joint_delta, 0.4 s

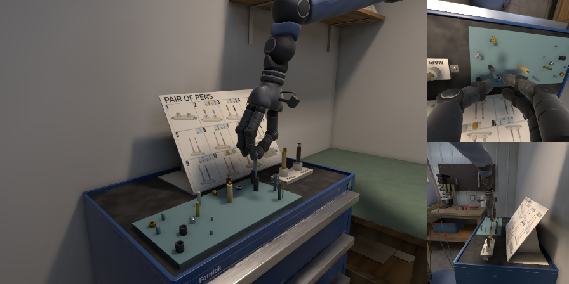R joints 111 50 -117 125 -60 2 83, 656 -197 123, 12 22 -97, 15 96 24, 16, tips 0 -20 177, 15 18 178, -15 18 178. Torso joints 820. Base. Camera 304 400 312, 62 -75 -23, -77 -63 -2

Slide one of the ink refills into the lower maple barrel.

R501499488499510495497501t500499499i500500500m500500500 T498 B500500500
